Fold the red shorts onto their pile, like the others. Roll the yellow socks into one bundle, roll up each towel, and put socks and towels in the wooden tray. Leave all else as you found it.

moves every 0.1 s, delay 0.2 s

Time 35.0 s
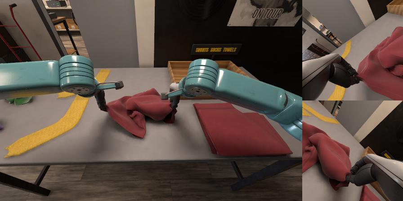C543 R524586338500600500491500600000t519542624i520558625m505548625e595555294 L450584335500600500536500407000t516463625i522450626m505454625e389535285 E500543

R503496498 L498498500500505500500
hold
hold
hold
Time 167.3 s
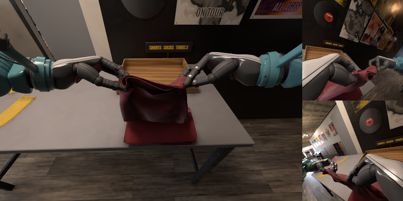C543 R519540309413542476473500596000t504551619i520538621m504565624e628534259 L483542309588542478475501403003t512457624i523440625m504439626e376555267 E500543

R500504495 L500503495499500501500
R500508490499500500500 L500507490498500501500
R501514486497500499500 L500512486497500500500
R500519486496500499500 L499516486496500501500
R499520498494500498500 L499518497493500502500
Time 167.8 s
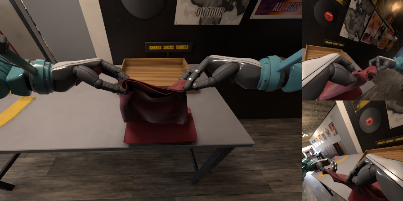C543 R519542307413542476473500596000t504551619i520538621m504565624e629535257 L483543307588543477475499403003t512457624i523440625m504439626e375555266 E500543

R499518512492500497500 L499517512492500502500
R499513522491501497500e491497518 L498513523491500502500
R498509526491501498500e490496520 L498509526491499502500
R498508527492501498500 L498507526492499502500
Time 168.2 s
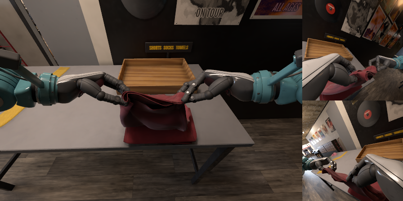C543 R519551307414542471474512596000t504551619i520538621m504565624e628536260 L483552307587542473475488404003t512457624i523440625m504439626e376558266 E500543

R498509527492501498500 L497509527492499503500
R498509527493502498500 L497510527493499503500
R499510527493502498500 L497510527493498502500
R499511527493501498500 L498510526492498502500
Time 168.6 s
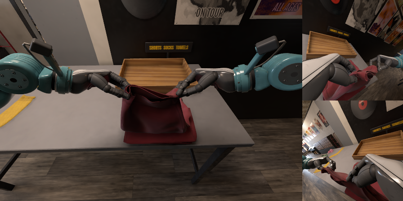C543 R518554318415541468475523594000t504551619i520538621m504565624e624536267 L482555317586541469477477406003t511457624i523440625m504439626e379559271 E500543

R498511526493501498500 L498510527493499502500
R498511526493502498500 L497511527493499501500
R498511526493502498500e485500518 L497512526493498502500t508469484
R498513525493501498500e484501518 L498513525493498502500
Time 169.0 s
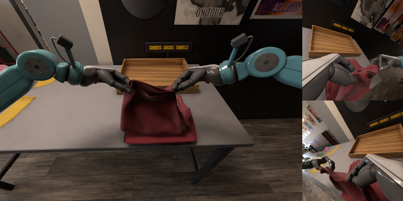C543 R517559330415539464478535591000t504551619i520538620m504565624e617538277 L481560330585540465479465409003t511457624i523441625m504439626e386561279 E500543

R498514525493501498500e483502517 L498513525493498502500
R498515524492501498500 L497514524493499502500
R498516522492501498500 L497517522492499502500
R498519521493501498500 L497520522492499502500
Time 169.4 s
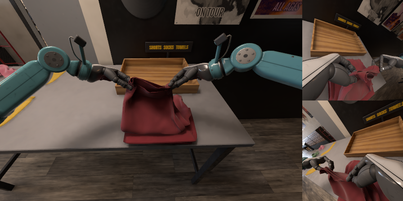C543 R516564340416538462480544587000t504551619i520538620m504565624e612538283 L480565340585538463482456412003t510457624i523441625m504439626e391562283 E500543

R498519521494501498500 L497519521493499502500
R498520519493501498500 L497520519493499501500
R498521518493501498500 L497521518493499501500
R498523518494501498500 L497522518494499502500
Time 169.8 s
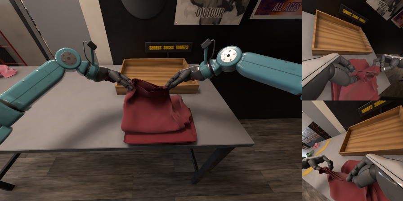C543 R515572349416535458482554582000t504551619i520538620m504565624e603542290 L479573349584535459484445418003t510457624i523441625m504439626e398563288 E500543

R498523518494501498500 L497522517494499502500
R498523517494501499500 L497522515494499502500
R498522517495502499500 L497521515495499501500
R498522517495502499500 L497521513495499501500
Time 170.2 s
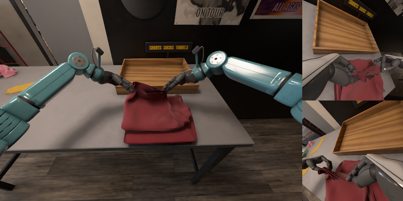C543 R514583358417532455484564575000t504551619i520538620m504565624e591548297 L478583358584532456485436425002t510457624i523441625m504438626e407564293 E500543

R498523516495501498500 L498521512495498501500
R499519512497501499500 L498517509496499501500
R499514508498501499500 L498512506498499501500
R500507505 L500506503
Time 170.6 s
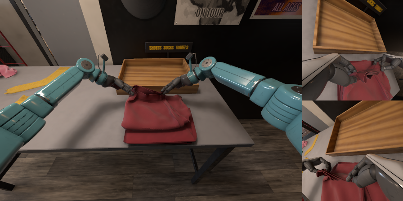C543 R513591364416530454486569571000t504551619i520538620m504565624e581552300 L477592363584530456487431429002t509457624i523441625m504439626e414564296 E500543

L499502501
hold
hold
R501495497501500500500 L500495498501500500500
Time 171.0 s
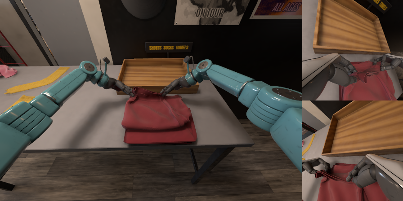C543 R513595367416530454487570570000t504551619i520538620m504565624e576554301 L477595364585530456488430430002t509457624i523441625m504439626e417564297 E500543

R501488493503500500500 L500489495502500500500
R502481487504500501500e531487493 L501482491504501500500e481498494
R502476484505499501500 L501478488506501499500e477497492
R503475482506499501500 L501476486506501499500
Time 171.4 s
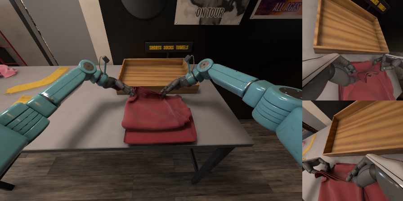C543 R513593365416531455487569571000t504551619i520538620m504565624e580553300 L477593363585530456488431429002t509457624i523441625m504439626e414564296 E500543

R503474481506499502500 L501477484506501499500
R503475480506498502500 L502477482506501498500
R502476480506498502500 L502477481506502498500
R502476479507499502500 L501477480506502498500
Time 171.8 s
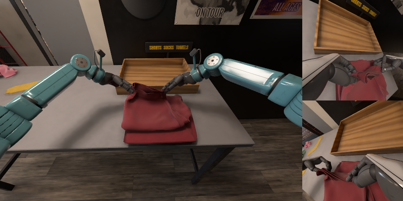C543 R514582358416533457485562577000t504551619i520538620m504566624e594547296 L478583357584534458487438423002t510457624i523441625m504438626e405563292 E500543

R503478479507498502500 L502477479507502498500
R503478478507498502500 L502478478507502498500
R503479478506498502500e518489486 L502479478506502498500
R503480477506497501500 L502480477506502498500
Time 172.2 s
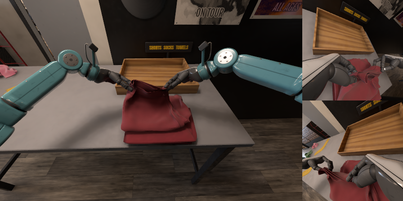C543 R515571347416536459481553583000t504551619i520538620m504566624e606542288 L479572347584536460483447417002t510457624i523441625m504438626e395562286 E500543

R503482477506497501500 L502481476506503498500
R503483476505497501500 L503482475505503499500
R504484475505496501500 L503484474504504499500
R504484474504496500500 L503484474504504500500e490492493
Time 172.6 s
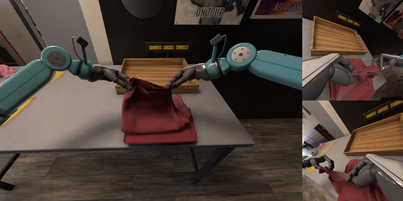C543 R516563337417538459478544587000t504551619i520538620m504566624e613538282 L480563337584538461479456413003t510457624i523441625m504439626e389561282 E500543

R504485473504495500500 L504485474504505500500e491492494
R504486473504494500500 L504486474504506500500
R504488474503493500500 L504487473503507500500
R504489473502493499500 L505488473503507501500
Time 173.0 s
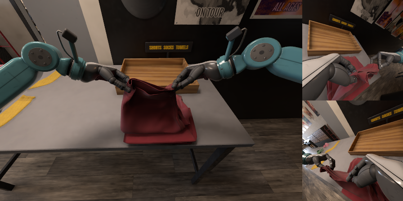C543 R518557327419540458473539588000t504551619i520538620m504566624e617536277 L482558327582540459474461412003t511457624i523441625m504439626e386559280 E500543

R504490472502492499500 L505490473503507501500
R505493471503492499500e507495488 L505493471502508501500
R505496471502492499500 L505496471502509501500
R504498470502491499500 L505498471502509501500
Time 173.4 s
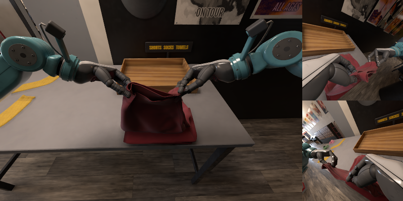C543 R520552315424543451465535587000t504551619i520538620m504566624e621535272 L484553315577543453466465413003t511457624i523441625m504439626e384557278 E500543

R504501471502490498500 L505500471501509502500
R504501472501490497500 L505501471501510503500
R504502472501490497500 L505502472502510503500
R503502477501492497500 L504503477501508502500
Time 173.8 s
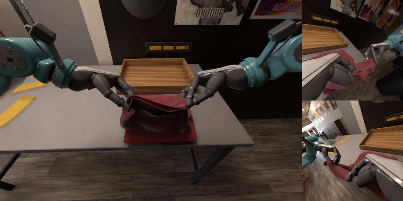C543 R522552302432546444455533583000t504551619i520538620m504566624e624535267 L486553302569546445456466417003t511458624i523441625m504439626e384557278 E500543

R502503484500494498500 L503502484500506502500
R501502492500496499500 L502501492500504501500
hold
R501500500 L499500500
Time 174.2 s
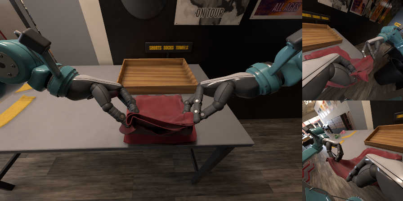C543 R523553291441550437446534577000t504551619i520538620m504566624e626536265 L488554291560550438447466422003t511458624i523441625m504439626e385557279 E500543

hold
hold
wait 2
R500495500 L500496501
R500491500 L500491501
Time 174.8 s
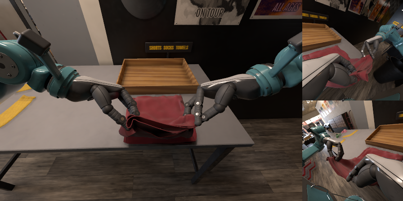C543 R523553291441550436445534577000t504551619i520538620m504566624e626536265 L488554291560550437447466422003t511458624i523441625m504439626e385557279 E500543

R500487501 L499486501
R501483501 L499483500
R501481500 L500482500
R500481499 L500481500
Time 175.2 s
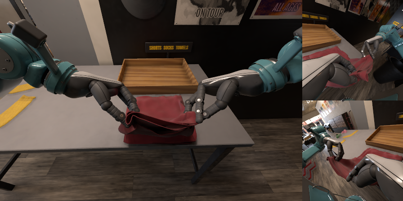C543 R523550291441550436445534577000t504551619i520538620m504566624e625535265 L488550291560550437447466422003t511458624i523441625m504439626e386555280 E500543

R500481500e499491501 L499481501
R500482500e498489501 L499482501
R500486500e498492501 L500485500
R501489500e498497502 L500489500
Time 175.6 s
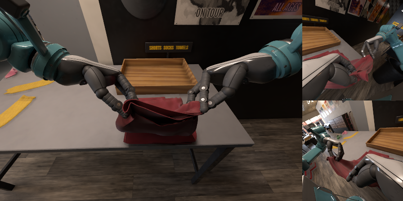C543 R523540291441550436446534577000t504551619i520538620m504566624e624530266 L488541291560550437447466422003t511458624i523441625m504439626e388550283 E500543

R501494500e499498501 L500494499
L499498500
hold
hold
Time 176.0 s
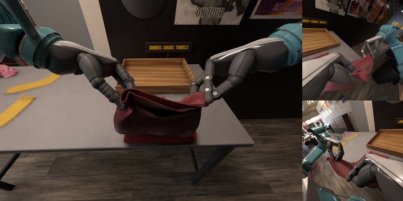C543 R523537291441550436446534577000t504551619i520538620m504566624e624529266 L488537291560550437447466422003t511458624i523441625m504439626e388548284 E500543

hold
hold
hold
hold
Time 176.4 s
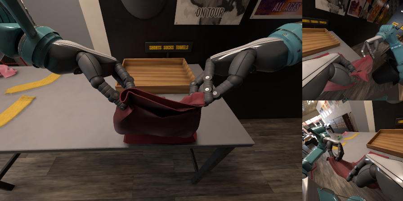C543 R523537291441550436446534577000t504551619i520538620m504566624e624529266 L488537291560550437447466422003t511458624i523441625m504439626e388548284 E500543

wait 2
R501505504500502500500 L499505504500498500500
R501510507500504501500 L499510507500496500500
R501516512499505501500 L498516512499495499500
R500519516499507501500 L498519516499493498500
R500520520499508501500 L497520519499492498500e492508490
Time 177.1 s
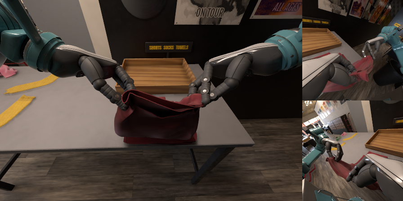C543 R523540294438549439449534579000t504551619i520538620m504566624e624531266 L487541294563549440450466420003t511458624i523441625m504439626e387551282 E500543

R500518521499508502500 L497519521498492499500
R500517522499508502500 L497517523498492499500
R499515523498508502500 L497515524498492498500
R498513524498508501500 L496514524498492498500
